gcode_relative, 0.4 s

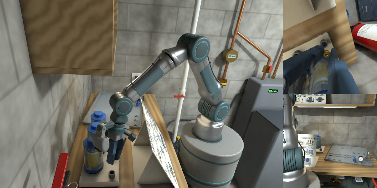R 371 498 129, 4 21 -98, 19 96 22, 16. Base. Camera 51 1014 720, 34 -84 -42, -91 -40 7

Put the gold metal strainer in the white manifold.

G91 G1 X-2.1 Y5.8 Z-37.9 A0.0 B0.0 C-0.3 S15.3
